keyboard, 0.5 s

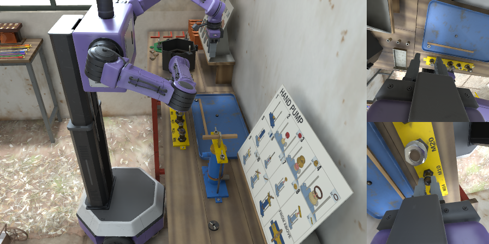R -3 870 1245, 1 100 0, -100 1 6, 16. L 149 661 1384, 0 100 0, 9 0 -100, 36. Base. Camera 931, 1 62 79, 100 -2 0

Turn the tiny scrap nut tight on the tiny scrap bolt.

R> e61 x16
